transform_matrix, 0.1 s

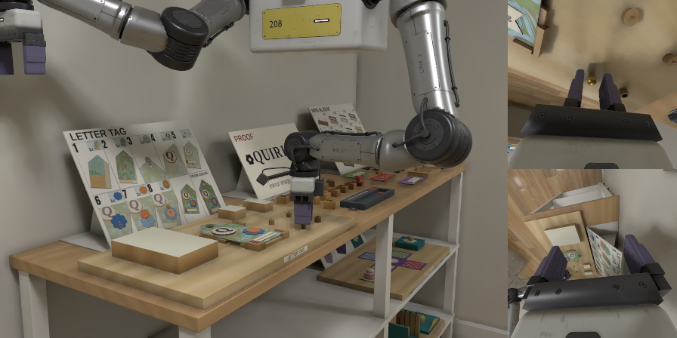R 610 -315 403, 0 0 -100, 0 -100 0, 94. L 112 30 51, 0 0 -100, -92 -38 0, 28. Base. Camera 1192 627 384, -81 -56 -17, -57 82 0
right matrix: 1.000 0.000 0.000 0.610 0.000 -1.000 0.000 -0.315 0.000 0.000 -1.000 0.403; gripper: 0.094
left matrix: 0.385 -0.923 -0.002 0.112 -0.923 -0.385 0.000 0.030 -0.001 0.002 -1.000 0.051; gripper: 0.028
base: 0.000 0.000 0.000

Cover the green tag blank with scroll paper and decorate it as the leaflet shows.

left matrix: 0.384 -0.923 -0.002 0.112 -0.923 -0.384 -0.001 0.030 0.000 0.002 -1.000 0.050; gripper: 0.000
